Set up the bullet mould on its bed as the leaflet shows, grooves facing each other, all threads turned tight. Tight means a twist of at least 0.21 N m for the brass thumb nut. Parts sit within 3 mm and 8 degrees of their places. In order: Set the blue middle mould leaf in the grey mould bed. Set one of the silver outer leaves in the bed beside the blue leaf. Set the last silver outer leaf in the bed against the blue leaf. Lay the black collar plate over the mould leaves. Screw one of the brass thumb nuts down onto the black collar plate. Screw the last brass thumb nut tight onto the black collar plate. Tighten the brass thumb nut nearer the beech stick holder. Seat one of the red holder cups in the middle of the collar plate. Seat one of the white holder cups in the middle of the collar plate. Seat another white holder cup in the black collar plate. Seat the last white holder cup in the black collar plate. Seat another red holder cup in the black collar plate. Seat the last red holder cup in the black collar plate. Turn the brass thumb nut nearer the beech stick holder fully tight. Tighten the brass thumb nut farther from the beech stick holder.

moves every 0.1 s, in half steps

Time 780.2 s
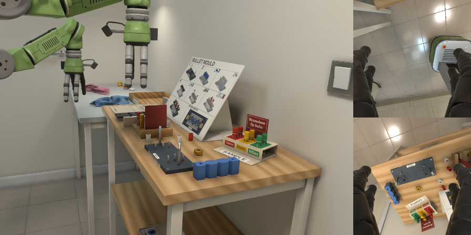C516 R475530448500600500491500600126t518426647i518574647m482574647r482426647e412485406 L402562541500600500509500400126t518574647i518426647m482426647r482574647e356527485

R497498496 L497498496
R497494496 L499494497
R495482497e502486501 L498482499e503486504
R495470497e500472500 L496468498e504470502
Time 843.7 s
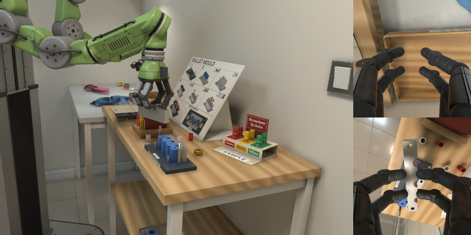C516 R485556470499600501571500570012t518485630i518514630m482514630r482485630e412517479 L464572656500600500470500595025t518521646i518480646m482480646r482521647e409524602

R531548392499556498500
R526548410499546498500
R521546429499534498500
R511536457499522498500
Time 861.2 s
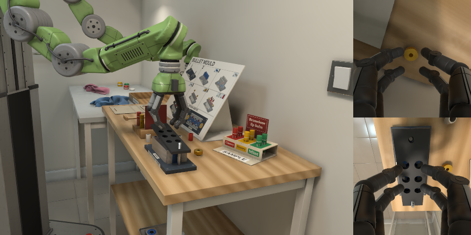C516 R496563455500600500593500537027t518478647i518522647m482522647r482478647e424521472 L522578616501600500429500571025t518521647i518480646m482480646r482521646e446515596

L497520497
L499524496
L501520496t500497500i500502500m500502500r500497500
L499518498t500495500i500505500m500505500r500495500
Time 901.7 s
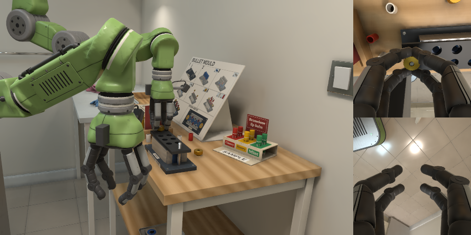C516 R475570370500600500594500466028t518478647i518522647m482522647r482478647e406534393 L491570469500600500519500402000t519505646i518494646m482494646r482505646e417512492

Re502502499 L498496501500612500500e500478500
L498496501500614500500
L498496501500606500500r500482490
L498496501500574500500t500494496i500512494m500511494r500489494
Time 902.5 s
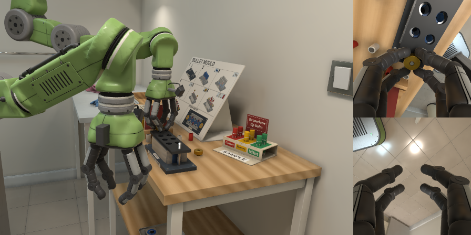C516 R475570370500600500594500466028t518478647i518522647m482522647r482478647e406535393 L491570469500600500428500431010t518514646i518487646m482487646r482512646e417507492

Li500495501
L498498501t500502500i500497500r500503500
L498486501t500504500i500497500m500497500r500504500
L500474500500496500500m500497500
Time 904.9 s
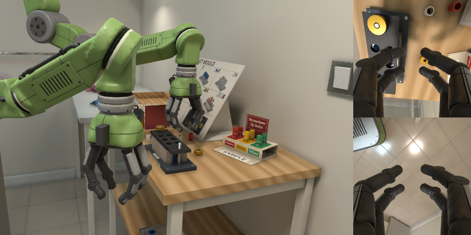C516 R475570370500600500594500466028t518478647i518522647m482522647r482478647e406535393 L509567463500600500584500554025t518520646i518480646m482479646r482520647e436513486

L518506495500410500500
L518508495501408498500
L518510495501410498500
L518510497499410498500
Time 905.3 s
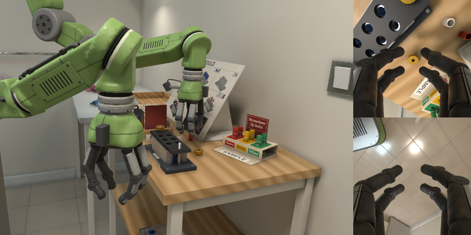C516 R475570370500600500594500466028t518478647i518522647m482522647r482478647e406535393 L513569461500600501539499592025t518520646i518480646m482479646r482520647e440514484

L518510497499408498500
L518510495498410499500
L516512494500414500500
L514516495500420500500
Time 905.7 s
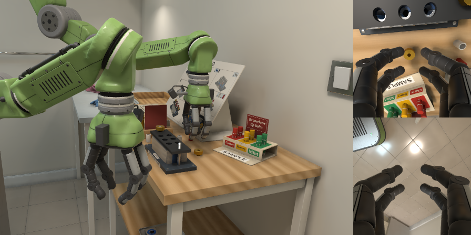C516 R475570370500600500594500466028t518478647i518522647m482522647r482478647e406535393 L518572460499600500466499594025t518520646i518480646m482479646r482520647e445513483

L511518497501432498500
L509520498499448498500
L504522499498466499500
L502520501500482500500
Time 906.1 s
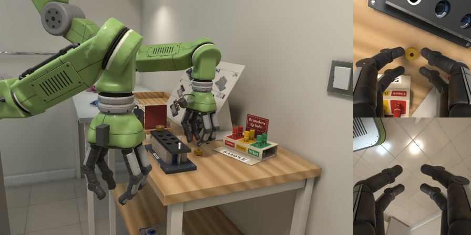C516 R475570370500600500594500466028t518478647i518522647m482522647r482478647e406535393 L521576459500600500432500573025t518520646i518480646m482479646r482520647e447513482

L498512501501492498500
hold
hold
hold
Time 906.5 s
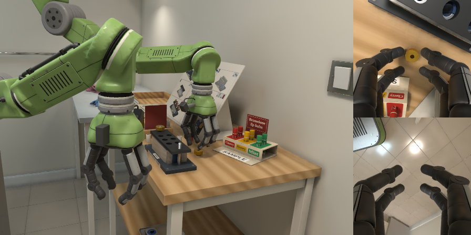C516 R475570370500600500594500466028t518478647i518522647m482522647r482478647e406535393 L521578459500600500429500571025t518520646i518480646m482479646r482520647e447513482

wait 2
L499498502
hold
L498496501
hold
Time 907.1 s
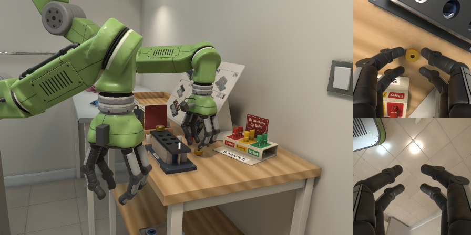C516 R475570370500600500594500466028t518478647i518522647m482522647r482478647e406535393 L521578459500600500429500571025t518520646i518480646m482479646r482520647e447513482

hold
L498510501
L498520501
L498522501
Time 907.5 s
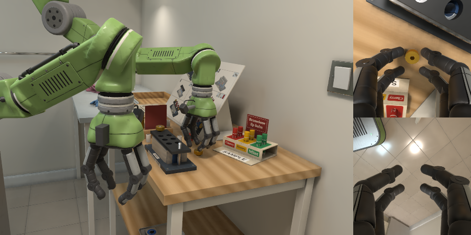C516 R475570370500600500594500466028t518478647i518522647m482522647r482478647e406535393 L521580459500600500429500571025t518520646i518480646m482479646r482520647e447513482

L498520501t500498500i500503500m500502500r500497500
L497520503t500495500i500505500m500505500r500495500
L497514503
L498506501t500495500i500505500m500505500r500495500
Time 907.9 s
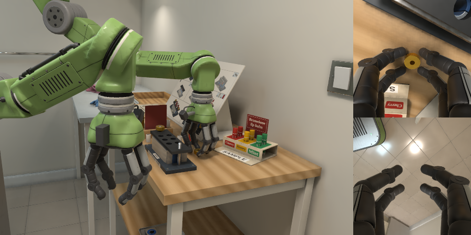C516 R475570370500600500594500466028t518478647i518522647m482522647r482478647e406535393 L521584459500600500429500571019t518517646i518483647m482482646r482518647e447514482

Lt500495500i500505500m500505500r500495500
Lt500495500i500505500m500505500r500495500
Lt500495500i500505500m500505500r500495500
Lt500495500i500505500m500505500r500495500
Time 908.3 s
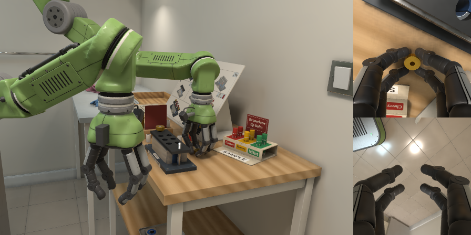C516 R475570370500600500594500466028t518478647i518522647m482522647r482478647e406535393 L521585459500600500429500571007t518511646i518488647m482488647r482512647e447514482

Lt500495500i500505500m500505500r500495500
Lt500498500i500502500m500502500r500499500
Lt500497498i500506497m500506497r500494497
Lt500493496i500512494m500512494r500487494
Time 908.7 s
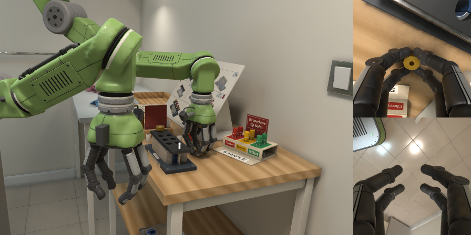C516 R475570370500600500594500466028t518478647i518522647m482522647r482478647e406535393 L521585459500600500429500571001t518508647i518491647m482491647r482510647e447514482

L496484501t500490495i500516492m500516492r500482491
L494466498500496500500m500513494r500486493
L485442486500484500500i500514493m500514493r500486493
L473422470500470500500t500491496
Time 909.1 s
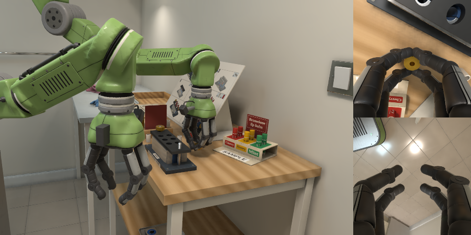C516 R475571370500600500594500466028t518478647i518522647m482522647r482478647e406535393 L520578458500600500426500567000t519506645i518494645m482494645r482506645e446514482

L459422452500452500500
L449438436499436502500
L449460436499434502500
L457476445499444502500
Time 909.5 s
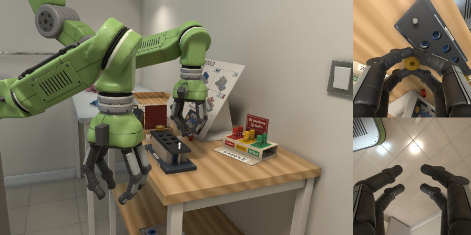C516 R475570370500600500594500466028t518478647i518522647m482522647r482478647e406535393 L510565445501600500405500531000t519506645i518494645m482494645r482505645e440515477

L469492462499460502500
L481498478500478500500
L489502493500490500500
hold
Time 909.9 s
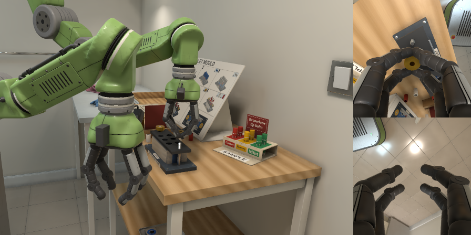C516 R475571370500600500594500466028t518478647i518522647m482522647r482478647e406535393 L506565439500600500401500511000t519506645i518494645m482494645r482505645e438516475

hold
L498498501
L498498499
L497498487
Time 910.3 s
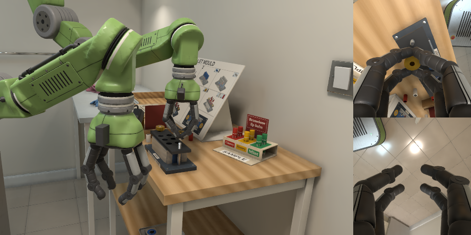C516 R475570370500600500594500466028t518478647i518522647m482522647r482478647e406535393 L506565439500600500401500511000t519506645i518494645m482494645r482505645e438516475

L495498472
L494498469
L494502476
L495502486
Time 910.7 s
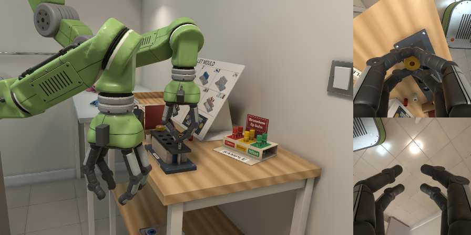C516 R475571370500600500594500466028t518478647i518522647m482522647r482478647e406535393 L505565433500600501401500511000t519506645i518494645m482494645r482505645e439515471

hold
hold
hold
hold
hold
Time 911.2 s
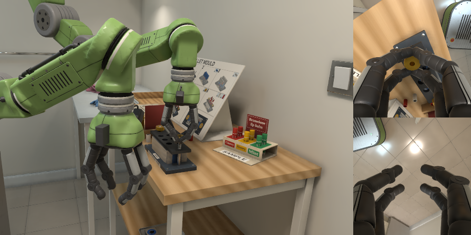C516 R475570370500600500594500466028t518478647i518522647m482522647r482478647e406535393 L505565433500600500401500511000t519506645i518494645m482494645r482505645e439515471

L499502502
L499506502
L497508503
L497510503
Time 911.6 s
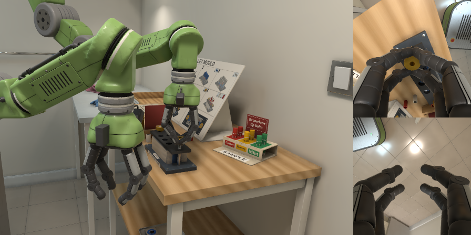C516 R475571370500600500594500466028t518478647i518522647m482522647r482478647e406535393 L505567433500600500401500511000t519506645i518494645m482494645r482505645e439515471

L497510503
L498510501
hold
L498500501
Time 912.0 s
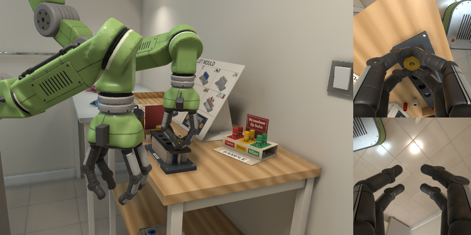C516 R475570370500600500594500466028t518478647i518522647m482522647r482478647e406535393 L505569433500600500401500511000t519506645i518494645m482494645r482505645e439516471

Lt500492497i500512495m500512495r500488495
Lt500494497i500509496m500509496r500491496
L498498501500502500500
L498498501500538500500
L498500501500582500500
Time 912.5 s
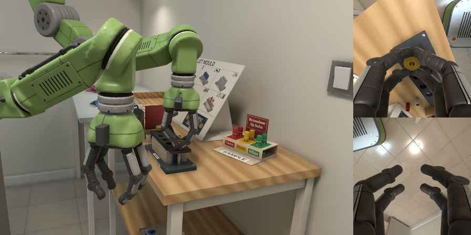C516 R475570370500600500594500466028t518478647i518522647m482522647r482478647e406535393 L505569433500600500403500522000t519506645i518494645m482494645r482506645e439515471

L498500501500604500500i500511495m500510495r500490495
L498500501500610500500t499492497i500512495m500512495r500488495
L498500501500612500500t499491496i500514494m500513494r500486494
L498498501500610500500i500513494m500512495r500487494e502486501
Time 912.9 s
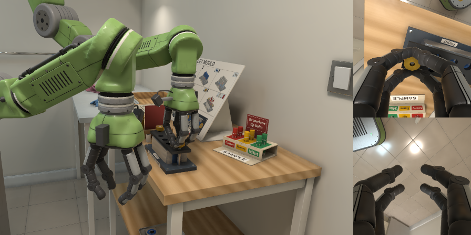C516 R475570370500600500594500466028t518478647i518522647m482522647r482478647e406535393 L505569433500600500448500586000t519504645i518496645m482496644r482504645e438514472

L498500501500612500500t500492496m500512494
L498500501500612500500
L497500503500610500500
L497500503500612500500
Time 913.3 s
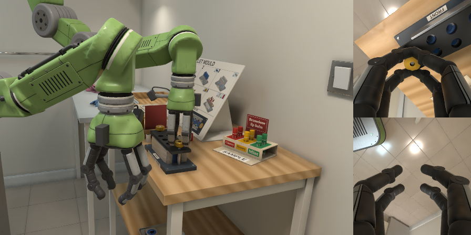C516 R475570370500600500594500466028t518478647i518522647m482522647r482478647e406534393 L505569433500600500528500596000t519503644i518496645m482497644r482504645e438512472

L497500503500612500500
L497498503500612500500
L499498502500612500500
Re502500499 L499498502500610500500e502482499
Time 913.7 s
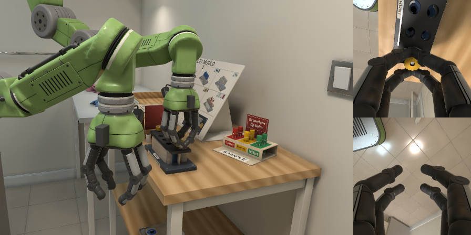C516 R475570370500600500594500466028t518478647i518522647m482522647r482478647e406534393 L505569433500600500590500543000t520502644i518496645m482497644r482503645e438511472

L499498502500612500500
L499498502500612500500
L499498502498612499500
L499498502498610499500
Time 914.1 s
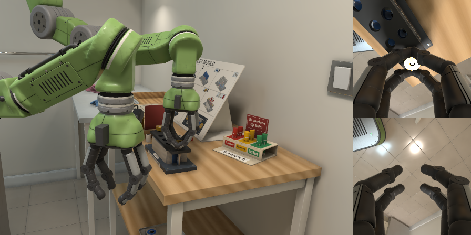C516 R475570370500600500594500466028t518478647i518522647m482522647r482478647e406534393 L505569433499600500596501472000t520502644i518496645m482497644r482503645e438508472

L498498501501610498500
L498498501501612498500
L499498502500612500500
L499498502500610500500
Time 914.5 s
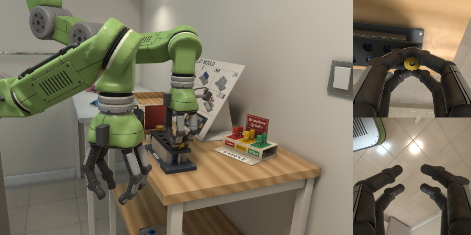C516 R475570370500600500594500466028t518478647i518522647m482522647r482478647e406534393 L505569433500600500544500410000t520502644i518496645m482497644r482503645e438505472

Re502502499 L498498501500610500500i500513493r500487494e504480499
L498498501498612499500
L498498501498612499500
L498498501500610500500
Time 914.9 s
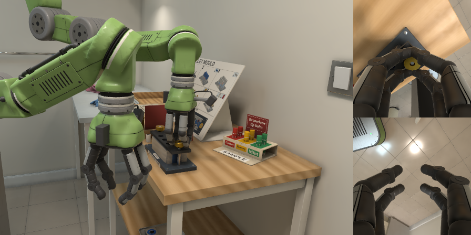C516 R475570370500600500594500466028t518478647i518522647m482522647r482478647e406535393 L505569433500600500454500411000t520502644i518496645m482497644r482503645e438502472

L498498501500612500500
L498498501500610500500t499493497
L498498501500580500500t499497498i500509495m500507496r500492495
L498498501500542500500t499506501i500498499m500497500r500503499
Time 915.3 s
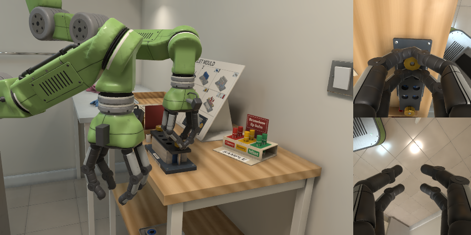C516 R475570370500600500594500466028t518478647i518522647m482522647r482478647e406535393 L505570433500600500408500461000t520502644i518496645m482497644r482503645e438499472

L498498501500516500500t499513502i500488501m500488502r500512501
Lt499514502i500486502m500486502r500513502
Lt499513502i500486503m500486503r500514503
L498498501500500500500t500505500i500493501m500492501r500508501
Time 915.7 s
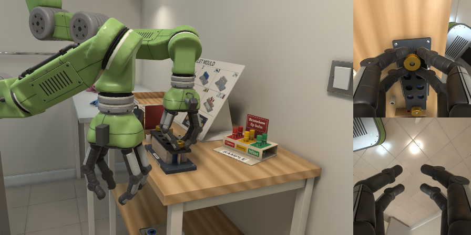C516 R475570370500600500594500466028t518478647i518522647m482522647r482478647e406535393 L505569433500600500404500473013t519515646i518486646m482486646r482514646e438499472

L498500501500498500500t500501500i500498500m500498500r500502500
L497500503500460500500i500501500
L497498503500414500500t500499500
L497498503500390500500m500501500r500499500
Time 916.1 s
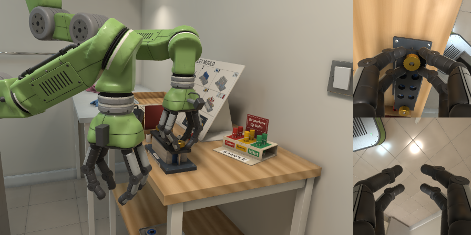C516 R475571370500600500594500466028t518478647i518522647m482522647r482478647e406535393 L505570433500600500417500444019t519518646i518482647m482482646r482518646e438500472

L499498502501384498500
L498500501500382500500
L498498501498382499500
L497498503500384500500
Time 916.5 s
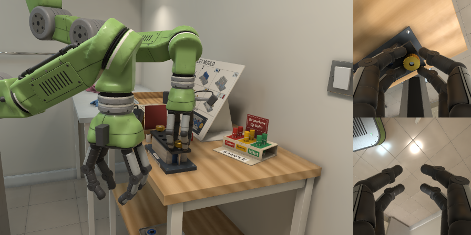C516 R475570370500600500594500466028t518478647i518522647m482522647r482478647e406535393 L505570433499600500478500402019t519517646i518483647m482483646r482517646e438504472

L497498503500382500500
L498498501500384500500
L499498502500384500500
L499498502500384500500
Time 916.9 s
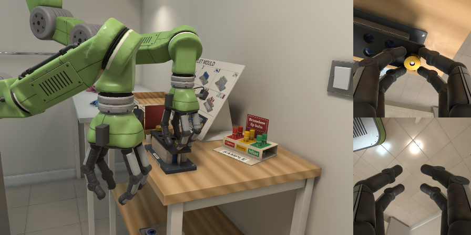C516 R475570370500600500594500466028t518478647i518522647m482522647r482478647e406535393 L505569433500600500561500421018t519517646i518483647m482483646r482517646e438507472

L498498501500382500500
L498500501500382500500
L498500501500382500500
L497498503500384500500
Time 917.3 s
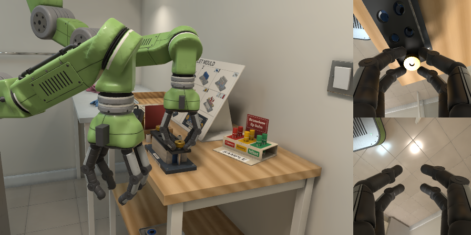C516 R475570370500600500594500466028t518478647i518522647m482522647r482478647e406535393 L505570433500600500600500507018t519517646i518483647m482483646r482517646e438510472

L498498501500382500500
L498498501500382500500
L498498501500382500500
L499498502500382500500
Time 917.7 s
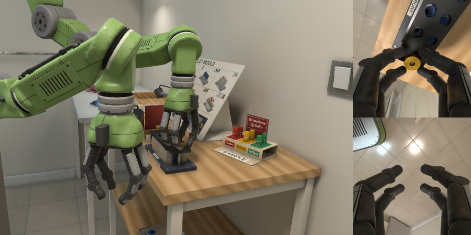C516 R475570370500600500594500466028t518478647i518522647m482522647r482478647e406535393 L505570433500600500558500582018t519517646i518483647m482483646r482517646e438512472

L499498502500384500500
L497498503500384500500
L497498503500384500500
L498498501500382500500
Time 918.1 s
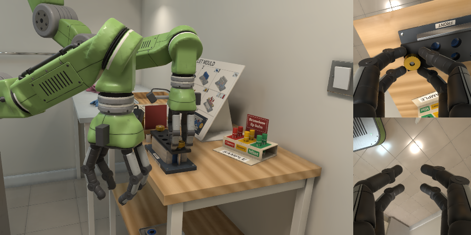C516 R475570370500600500594500466028t518478647i518522647m482522647r482478647e406535393 L505569433500600500475500597018t519517646i518483647m482483646r482517646e438514472

L498500501500382500500t500499500i500502500m500501500r500499500
L498498501498384499500t500495500i500505500m500505500r500495500
L498498501498384499500i500505500
L497498503500382500500t500495500i500506500m500505500r500495500
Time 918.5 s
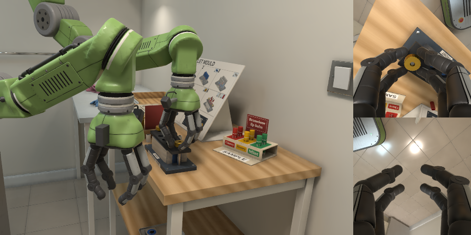C516 R475571370500600500594500466028t518478647i518522647m482522647r482478647e406535393 L505569433500600500415500552013t519515646i518485647m482485647r482515647e439515472

L497498503500386500500t500495500i500506500m500505500r500495500
L499498502500422500500t500496500i500506500m500505500r500495500
L499498502500468500500t500495500i500506500m500505500r500495500
Lt500495500i500505500m500499500r500495500
